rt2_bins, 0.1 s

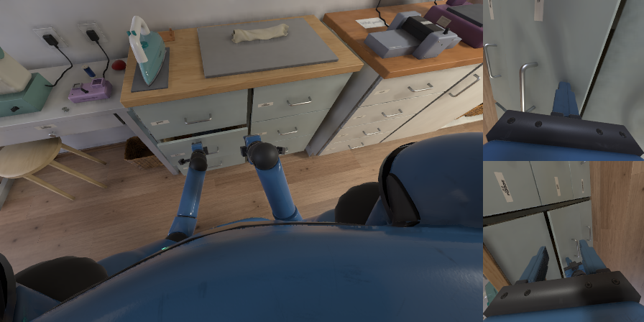R 447 -127 724, 67 1 -74, -74 0 -67, 60. L 638 97 538, 87 0 -50, 50 0 87, 0. Base. Camera 92 -14 1274, 47 -11 -88, -23 -97 0

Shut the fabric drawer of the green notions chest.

0 128 128 128 128 128 128 93 131 128 128 128 127 129 255 128 128 128
